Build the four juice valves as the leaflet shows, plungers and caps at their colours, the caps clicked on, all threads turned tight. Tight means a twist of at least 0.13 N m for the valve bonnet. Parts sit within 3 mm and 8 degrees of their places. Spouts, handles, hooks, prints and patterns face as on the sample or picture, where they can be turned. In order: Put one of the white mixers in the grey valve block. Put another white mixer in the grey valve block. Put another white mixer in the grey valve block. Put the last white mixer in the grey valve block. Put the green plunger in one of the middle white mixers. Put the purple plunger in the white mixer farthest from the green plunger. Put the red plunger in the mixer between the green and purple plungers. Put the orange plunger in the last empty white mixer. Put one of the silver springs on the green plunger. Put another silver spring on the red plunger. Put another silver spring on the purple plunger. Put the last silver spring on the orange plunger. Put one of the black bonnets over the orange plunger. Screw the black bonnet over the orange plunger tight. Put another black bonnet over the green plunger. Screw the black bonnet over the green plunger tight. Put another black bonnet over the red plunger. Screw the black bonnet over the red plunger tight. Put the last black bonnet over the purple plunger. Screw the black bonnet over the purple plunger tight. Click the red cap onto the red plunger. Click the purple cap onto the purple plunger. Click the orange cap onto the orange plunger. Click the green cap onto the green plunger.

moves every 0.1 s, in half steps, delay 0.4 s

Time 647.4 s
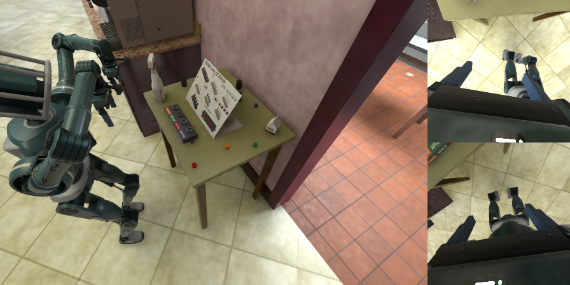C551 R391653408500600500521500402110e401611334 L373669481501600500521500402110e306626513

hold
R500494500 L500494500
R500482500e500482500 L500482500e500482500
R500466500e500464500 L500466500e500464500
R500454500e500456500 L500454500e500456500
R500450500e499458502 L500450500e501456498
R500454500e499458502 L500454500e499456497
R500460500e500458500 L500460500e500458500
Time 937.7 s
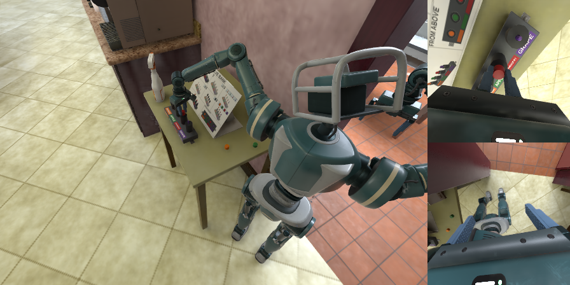C551 R657640381500600500575500434110e701606323 L457697462500600500428500430024e528616467

hold
hold
L500484500
L500468500
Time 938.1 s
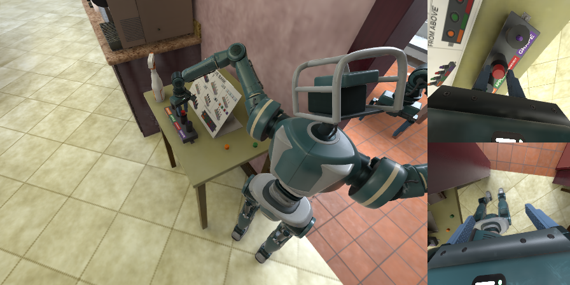C551 R657640380500600500575500434110e701606323 L457698462500600500429501430035e527616467

L502450500
L502440500e515490500
L500448500
L498464500
L500482500
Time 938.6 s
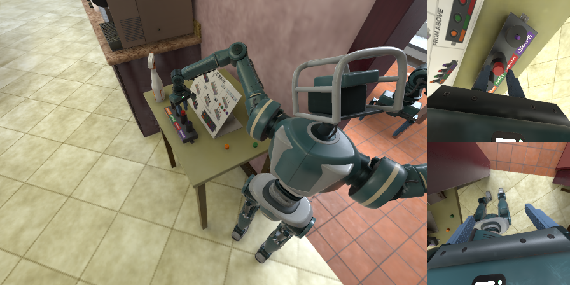C551 R657640380499600500575500434110e701606323 L457693461500600500429501430035e528615467

hold
L500500500
hold
B499500499
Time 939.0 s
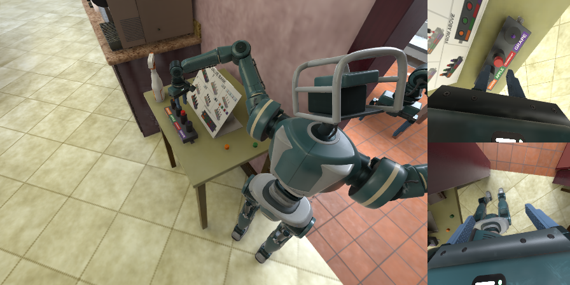C551 R657640380499600500575500434110e701606323 L458683461500600500429500430035e531613467

B494499494
B484498485
B472497474
B462496463
B453495454
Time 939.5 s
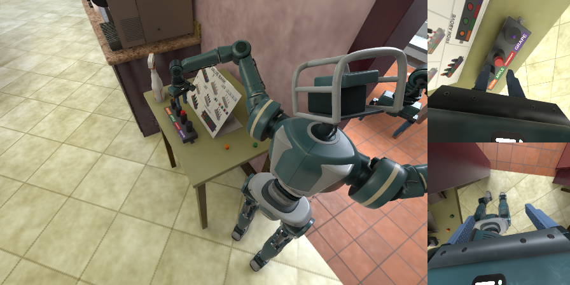C551 R657640380499600499575500433110e701606323 L458683462500600500428500430035e531613467

B446494447
B440494442
B437494439
B436494437
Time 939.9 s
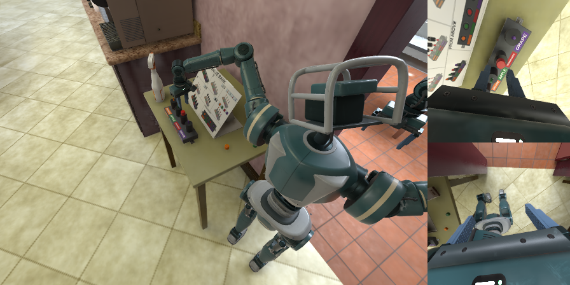C551 R651640363499600499568500427110e692606306 L460683462500600500422500437035e533613461

B437495438
B439495441
B444495445
B451495452
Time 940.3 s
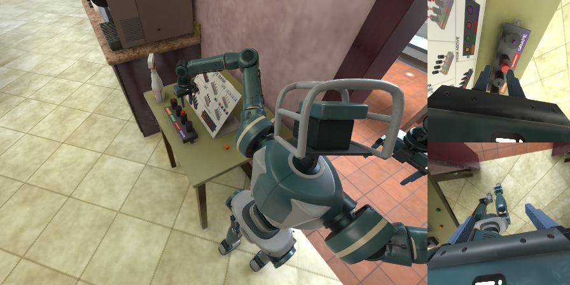C551 R632640325499600500552500414110e658606257 L466683461500600500411500454035e538613444

B460496460
B470497470
B480498480
B491498491
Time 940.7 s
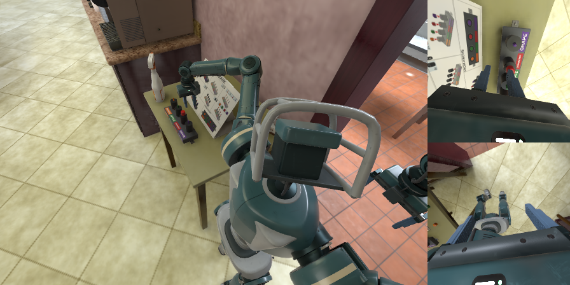C551 R613640300499600500538500408110e632606232 L470683460500600500405500468035e538613434

hold
hold
hold
hold
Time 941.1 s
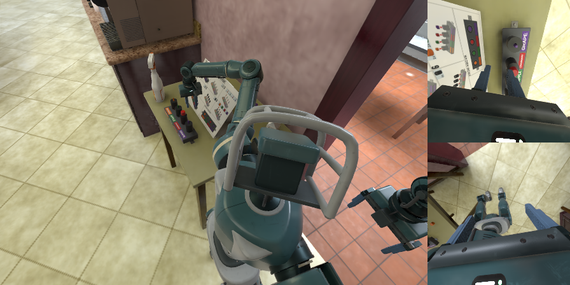C551 R602640288500600500530500405110e612606217 L472683459501600500403501476035e538613427

hold
hold
hold
hold
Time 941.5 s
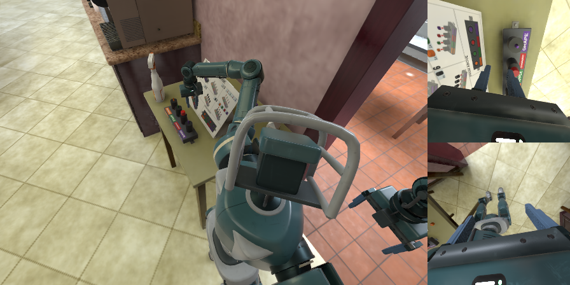C551 R602640288499600500530500405110e611606216 L472683459500600500403500476035e538613427

L506486505500496500500
L517468509502490499500
L537454520501476498500
L558446533503464495500
L569442542503456495500
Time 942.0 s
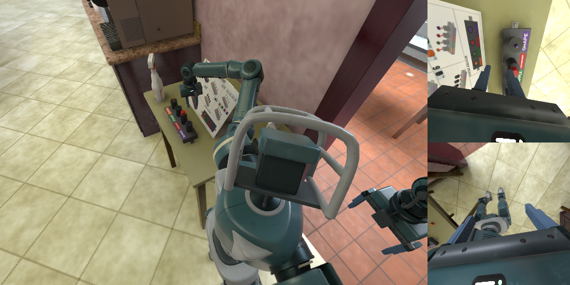C551 R602640288499600500530500405110e611606216 L473683459501600500403501476035e538613427

L573440543503452495500
L578442543502450493500
L580444545502450491500
L580450545502448491500
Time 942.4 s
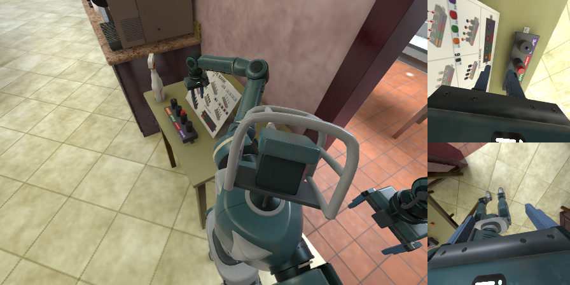C551 R602640288499600500530500405110e611606216 L482672465502600502410503456035e543611424

L584458544500444492500
L590468544499438490500
L594478543501434489500
L596494540500432487500
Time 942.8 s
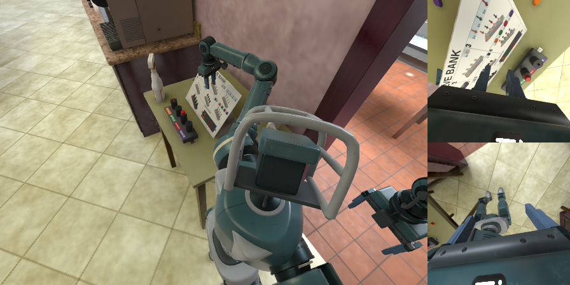C551 R602640288499600500530500405110e611606216 L499659474506600505433507426035e550611421

L597512538498430486500
L594530534496432487500
L589542534496438487500
L583552533498448488500
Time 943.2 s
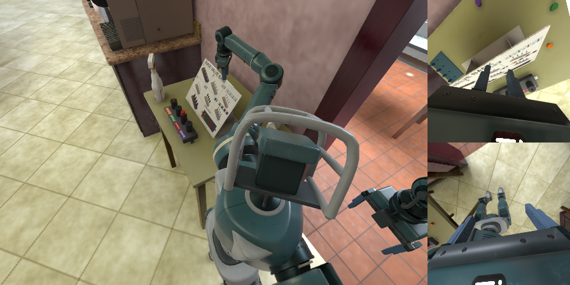C551 R602640288499600500530500405110e611606216 L520653484510599508475511404035e556612419

L579560533499456490500
L572568533497464490500
L567572534498472492503
L562576533498478494500
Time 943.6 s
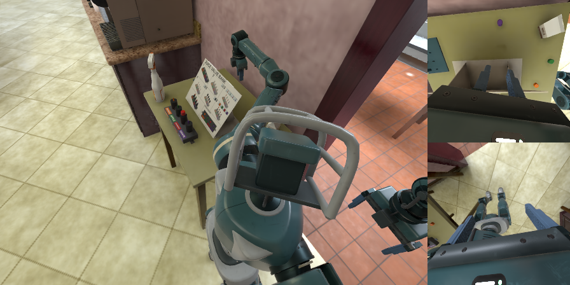C551 R602640288499600500530500405110e611606216 L540660491514598511524508403035e562618418

L558578533498482494500
L553580530499486496500
L548582527499488496500
L543584525499488496500
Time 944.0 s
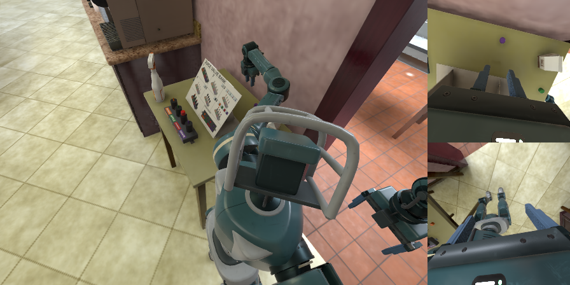C551 R602640288499600500530500405110e611606216 L556675499517598514547504412038e566627419

L536586523501490498500
L528586517501494498500
L520580511499496498500
L511564507
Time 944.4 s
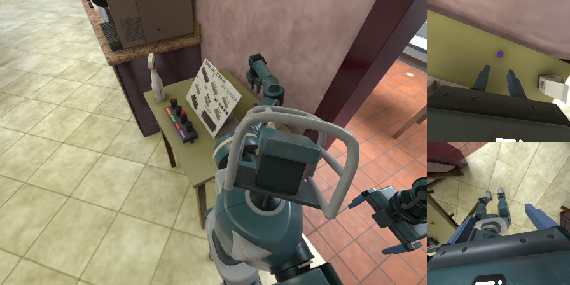C551 R602640288499600500530500405110e611606216 L568694505518597514557501418038e565638422

L505544503502498499500
L502522499
L500506500500500500500
hold
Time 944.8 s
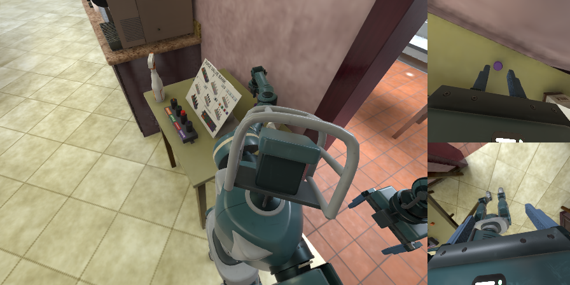C551 R602640288499600500530500405110e611606216 L574712508518597514560500420038e561649425

hold
hold
hold
hold
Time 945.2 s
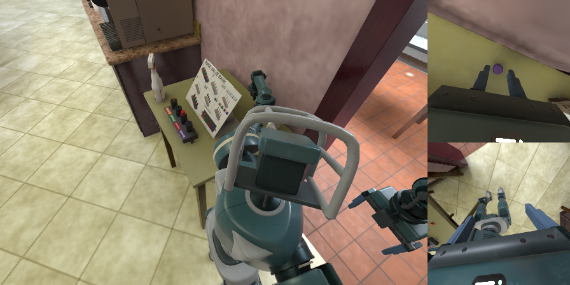C551 R602640288499600500530500405110e611606216 L574716508519597515561501421038e559653426

L500510500
L500522500
L500530500
L500532500
L500530500
L500522500
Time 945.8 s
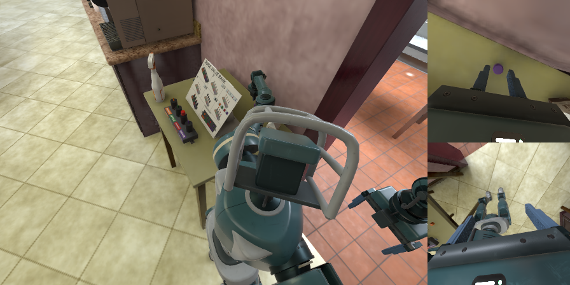C551 R602640288499600500530500405110e611606216 L574717508519597515561501421038e559653426

L500512500
hold
hold
L500500500500500500482
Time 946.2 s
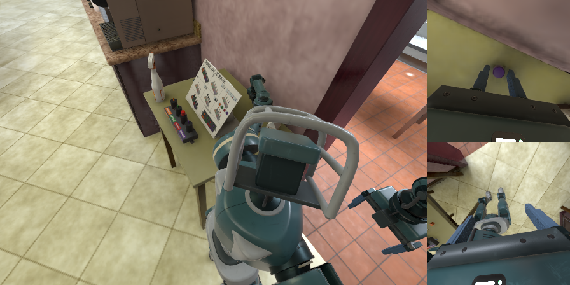C551 R602640288499600500530500405110e611606216 L574725508519597515561500421038e557658427

hold
hold
hold
hold
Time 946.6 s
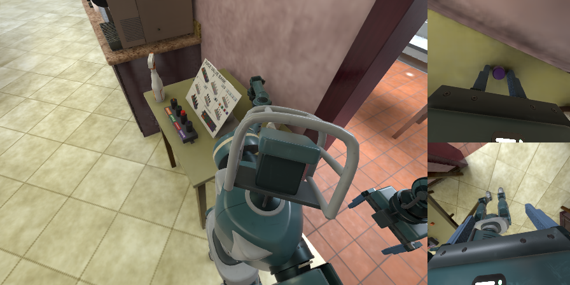C551 R602640288499600500530500405110e611606216 L574725508519597515561500421038e557658427

L500500500500500500493
L500500500500500500504
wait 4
L500478500
L498454499
L492428494
L485408492
